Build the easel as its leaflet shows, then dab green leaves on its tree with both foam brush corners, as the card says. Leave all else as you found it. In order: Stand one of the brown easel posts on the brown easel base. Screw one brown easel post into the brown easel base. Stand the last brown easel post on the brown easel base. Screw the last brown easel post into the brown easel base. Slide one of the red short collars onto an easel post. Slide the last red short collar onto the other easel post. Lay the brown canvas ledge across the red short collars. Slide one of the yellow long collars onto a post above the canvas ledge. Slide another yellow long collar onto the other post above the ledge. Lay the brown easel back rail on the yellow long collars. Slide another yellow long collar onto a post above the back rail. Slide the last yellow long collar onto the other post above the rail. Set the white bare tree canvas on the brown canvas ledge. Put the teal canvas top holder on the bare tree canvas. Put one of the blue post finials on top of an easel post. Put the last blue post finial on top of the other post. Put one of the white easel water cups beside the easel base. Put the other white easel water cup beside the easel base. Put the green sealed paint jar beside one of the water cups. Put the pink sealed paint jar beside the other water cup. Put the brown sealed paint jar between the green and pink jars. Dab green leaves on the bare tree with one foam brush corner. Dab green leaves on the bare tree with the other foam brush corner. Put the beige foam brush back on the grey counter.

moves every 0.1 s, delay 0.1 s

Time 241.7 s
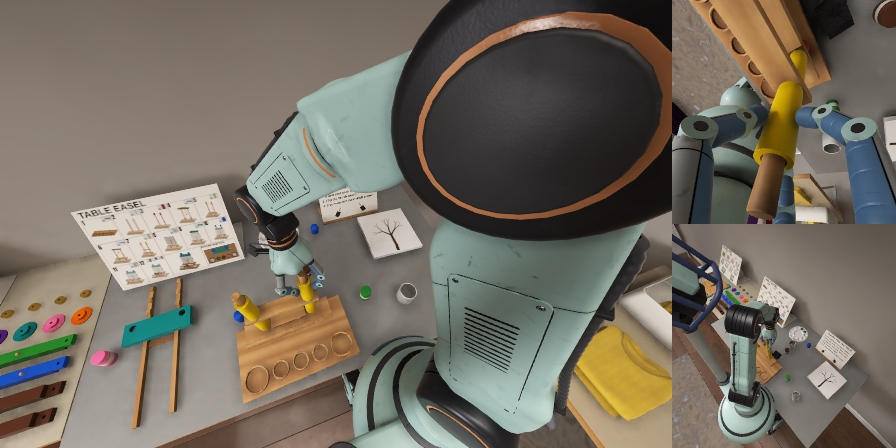C553 R482629303516597480564505577034t500474647i518511646m476514646e525512277 E483553

Rt500499500i504503500m501499500
R500498500t500495500i508504500m497501500
R500490500t500483500i517510500m486508500
R500480500t500472500i526514500m476514500
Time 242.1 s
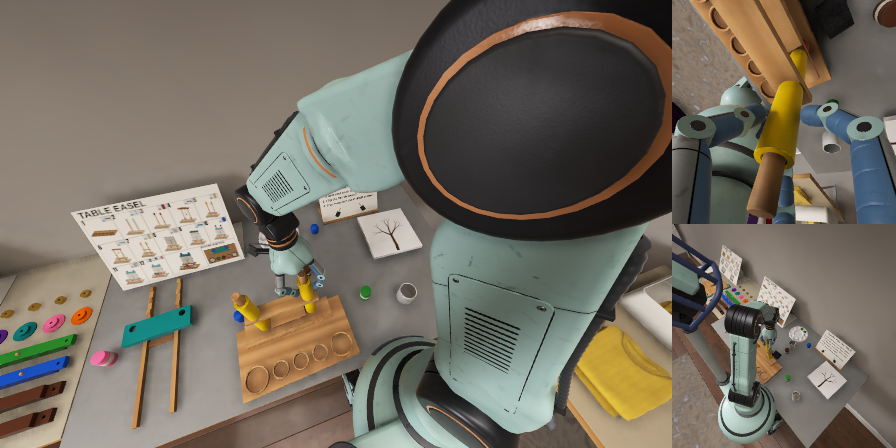C553 R482629303516597480564505577039t500472647i523514646m476514646e525512277 E483553

R500472500t500466500i531517500m470517500
R501470501500498500500
R511480504500493500500
R523493508501488501500
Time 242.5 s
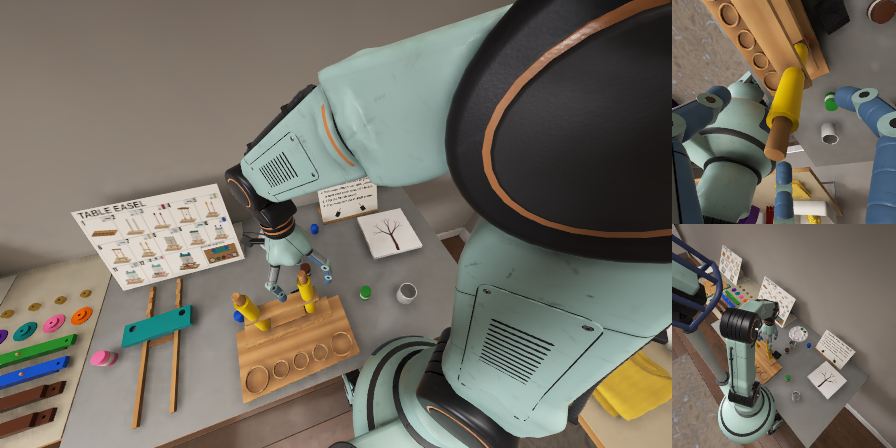C553 R482618303516597481563505577108t500437647i554531647m447531647e531510273 E483553

R536504516501481502500
R544512524501476503500
R541518533501473503500i500501500
R535522541502471503500
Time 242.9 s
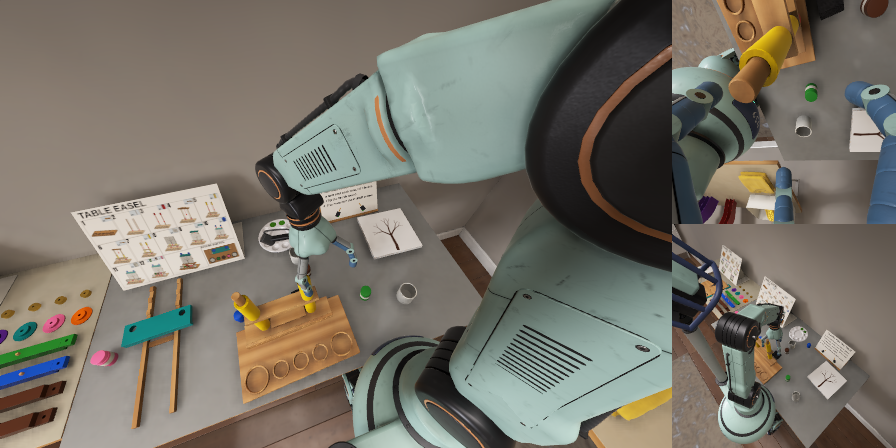C553 R497618311517598487540506591117t500433647i558533647m442533647e538508270 E483553

R531525545502471504500
R530527547502470504500
R530528547502470503500
R530529547501471503500
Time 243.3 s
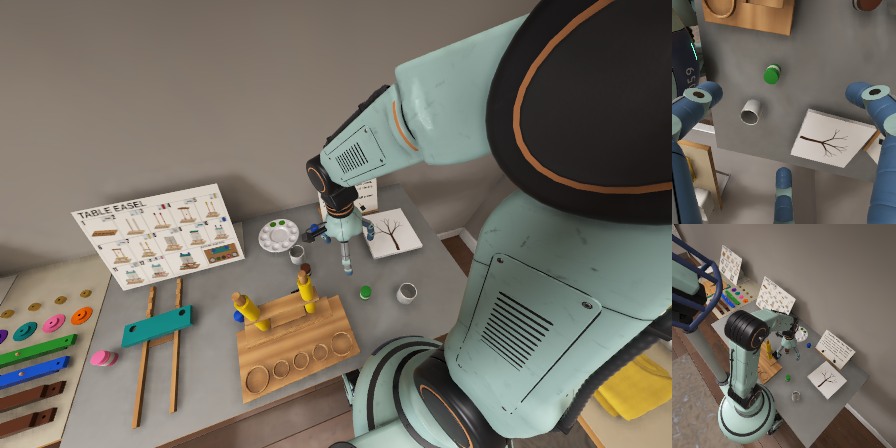C553 R511629330515599496496505600117t500433647i558534647m442533647e537510278 E483553

R530531548501471504500
R530533550501470504500
R530534550500471504500
R531535550500471503500
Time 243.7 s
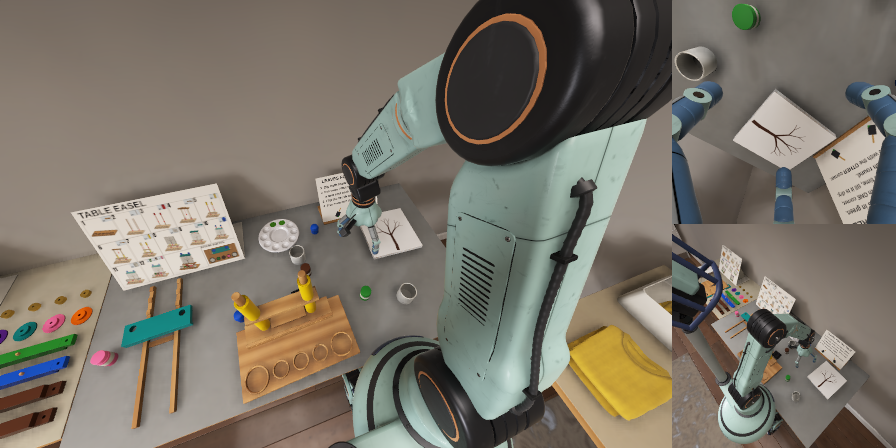C553 R524642352509600501453503588117t500433647i558534647m442533647e537516295 E483553

R530535549500472503500
R530536548499474503500
R530538548499475502500
R529539547499476502500
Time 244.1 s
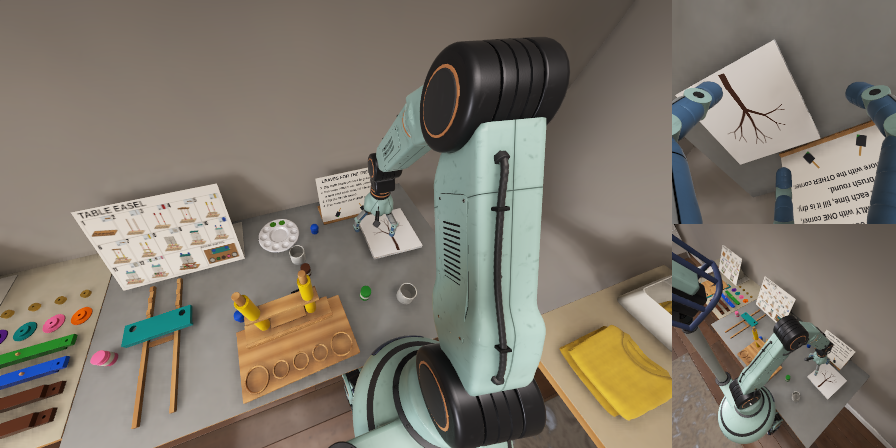C553 R537657373503600502421502561117t500433647i558534647m442533647e542530316 E483553

R526537543499478502500
R522532536500482502500
R515526526500487501500
R509519516500491500500
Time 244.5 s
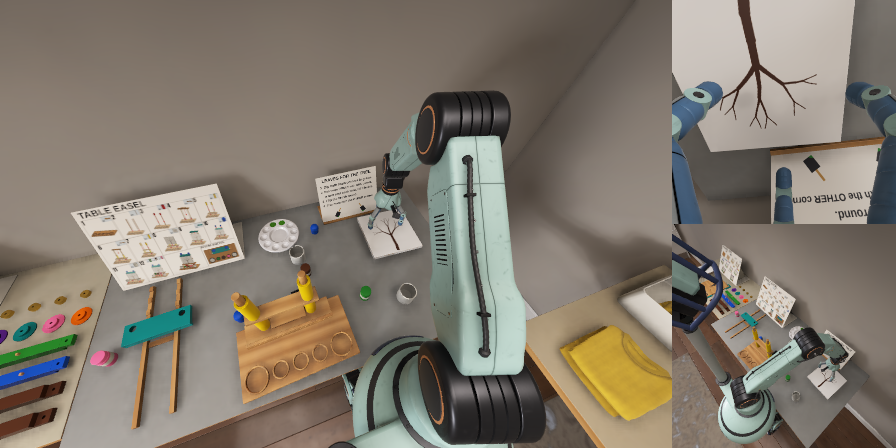C553 R549673392500600500405500532117t500433647i558534647m442533647e548548331 E483553

R504510507
R501503502501499500500
hold
hold
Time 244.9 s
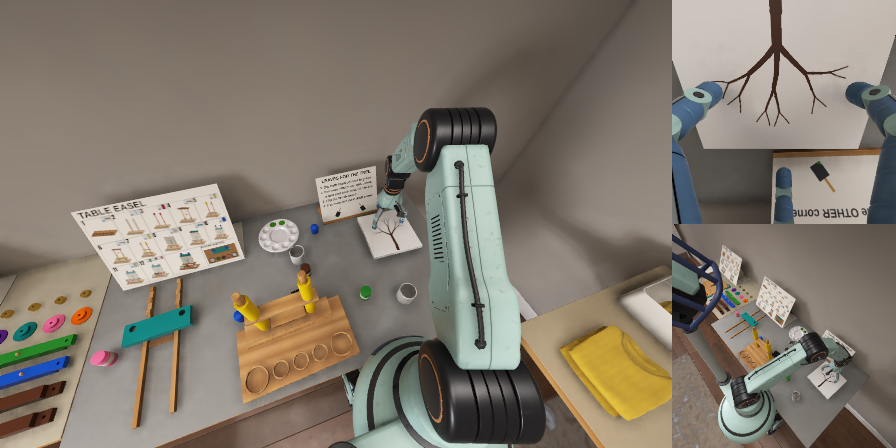C553 R551678396500600499403500524117t500433647i558534647m442533647e550554335 E483553

Rt500501501i502501500
Rt500491498i506503499
hold
Rt500491497i506503498
Rt500492497i506503498
